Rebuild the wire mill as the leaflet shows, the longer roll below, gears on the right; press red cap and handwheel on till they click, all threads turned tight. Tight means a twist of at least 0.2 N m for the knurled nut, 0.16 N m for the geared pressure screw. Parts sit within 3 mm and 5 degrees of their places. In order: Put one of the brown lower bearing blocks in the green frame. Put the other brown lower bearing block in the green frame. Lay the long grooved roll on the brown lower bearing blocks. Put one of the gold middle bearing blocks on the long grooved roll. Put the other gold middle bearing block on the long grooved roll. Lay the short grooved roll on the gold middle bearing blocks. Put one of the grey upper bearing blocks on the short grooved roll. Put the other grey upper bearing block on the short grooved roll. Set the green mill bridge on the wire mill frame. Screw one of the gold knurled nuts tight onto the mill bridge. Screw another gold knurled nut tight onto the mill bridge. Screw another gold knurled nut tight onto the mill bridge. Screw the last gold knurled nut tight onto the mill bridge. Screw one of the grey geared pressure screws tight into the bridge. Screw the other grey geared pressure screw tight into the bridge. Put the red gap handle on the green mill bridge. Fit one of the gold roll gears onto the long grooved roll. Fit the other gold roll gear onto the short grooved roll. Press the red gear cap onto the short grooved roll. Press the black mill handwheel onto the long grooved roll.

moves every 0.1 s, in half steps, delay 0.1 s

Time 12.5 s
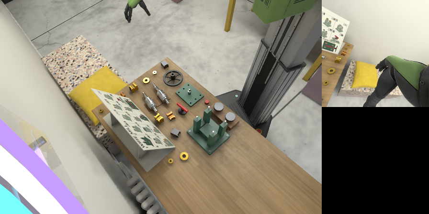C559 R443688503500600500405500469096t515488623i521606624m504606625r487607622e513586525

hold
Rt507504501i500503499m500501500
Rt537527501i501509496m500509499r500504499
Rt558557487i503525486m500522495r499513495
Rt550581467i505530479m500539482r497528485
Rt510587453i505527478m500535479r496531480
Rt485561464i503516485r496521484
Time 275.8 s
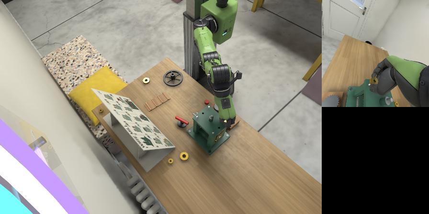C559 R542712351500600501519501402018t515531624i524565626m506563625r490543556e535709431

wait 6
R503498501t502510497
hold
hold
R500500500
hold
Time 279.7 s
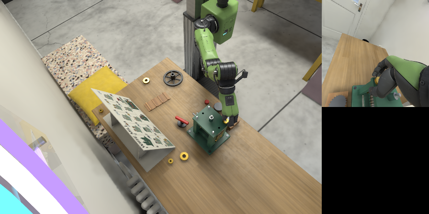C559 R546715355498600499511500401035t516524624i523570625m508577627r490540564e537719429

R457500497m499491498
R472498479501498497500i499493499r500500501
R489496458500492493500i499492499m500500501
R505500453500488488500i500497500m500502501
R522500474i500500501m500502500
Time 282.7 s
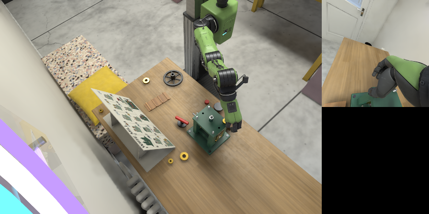C559 R550716348503600500516499401033t517523625i523570625m506571625r490540566e538710431

R476500539500508507500t497498500
R467500515502506503500
R461500500503504501500
R454502497501504502500m499495499
R452502498501504502500m499491498
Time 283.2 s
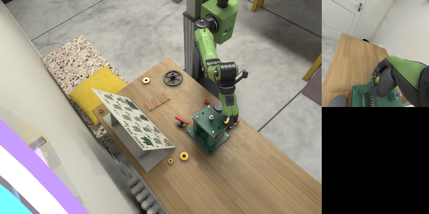C559 R546716355498600500511500401036t515523624i523570625m507578627r490540566e537720429

R454500497m499489498
R469498479501498497500i498493499m499493498
R489498458500492493500i498491499m500500499
R505500453498488489500i500497500m500503501
R523500473499490494500i501500500
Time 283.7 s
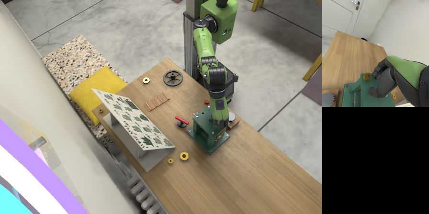C559 R537716349501600500513500401030t515523624i523569625m506568624r490540566e532709431

R535498493
R540498502i500501500
R541500504499500498500
R546500503t508504500
R545500506500500500500t510509500
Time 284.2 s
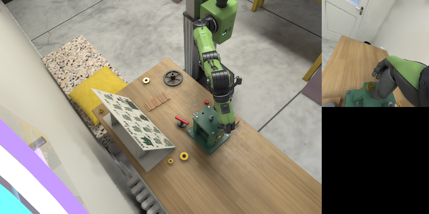C559 R544716347503600500516499401040t507516624i524570625m506570626r490540566e535708431

R527500523500504504500t509513499
R504500546500508507500t502505499
R482502549500510507500t499500500
R471502526500508504500t497498500
R464502505
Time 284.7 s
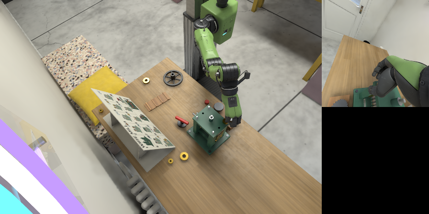C559 R549716355499600499512499401030t517525624i524570625m506570626r490540566e539720429

R457502497504504502500
R452500498m499493498
R453498499501504502500m499490497
R462498501m500492497
R478500501i498491499m500498499
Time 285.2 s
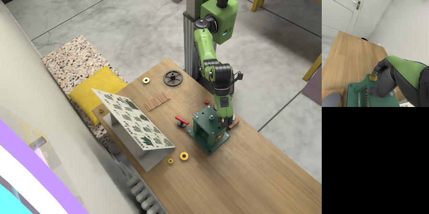C559 R540716354497600500509500400035t515524624i525577626m506570625r490540566e534719429

R492500502i498491499m500502501
Ri499494499
R503500501
hold
R503498498
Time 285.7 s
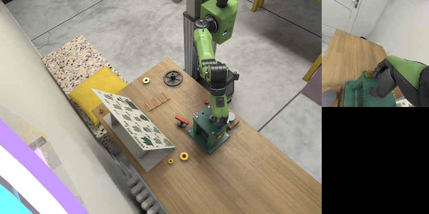C559 R537716354497600500508500400031t515524624i523569625m506570625r490540566e533719429

R504498479501494497500i501498500
R505496458500490493500
R507498452498488489500i501501500
R518500471498490492500i500503500
R528498493
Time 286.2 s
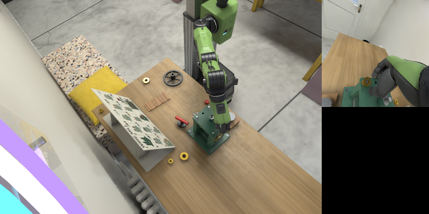C559 R538716347502600501515500401030t515524624i524567625m506570625r490540566e532709431

R536498502
R541498504
R547498505t508503501
R549500509500500500500t512507501
R532502523500504504500t512512500
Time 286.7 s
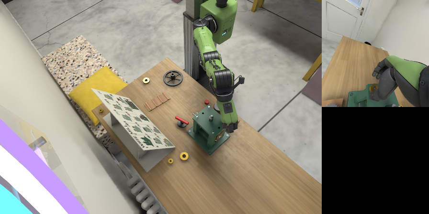C559 R547716348503600500517499401040t511515625i524570625m506570625r490540566e536708431

R506502545501510506500t504507499
R482502549501510506500t499501499
R470500529500508504500t497499500
R464500505t497498500
R456502496501504502500
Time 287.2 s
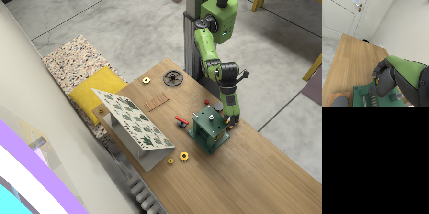C559 R548716356498600499511499401033t516524624i524570625m507574626r490540566e538720429

R451500499501504502500m499494498
R452500500501504502500m499491498
R463498489500500500500m499492498
R481496467501494495500i498491499m500498500
R495498452501488490500i499493499m500501500
